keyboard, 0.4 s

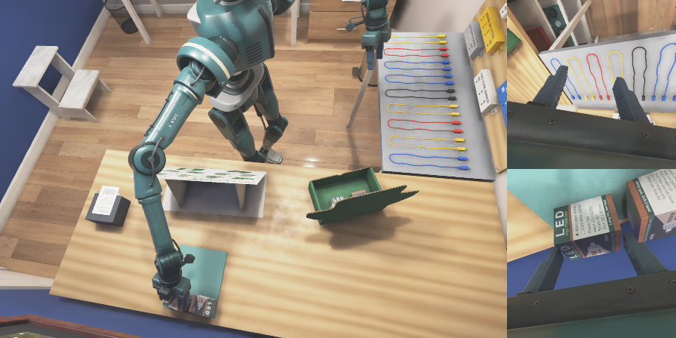R -375 970 -37, -17 83 -53, 95 -1 -32, 81. L 356 780 753, 19 93 -30, 60 13 79, 62. Base. Camera 1035, -10 91 40, 99 11 0

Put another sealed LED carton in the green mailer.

R> a1 f12 s4
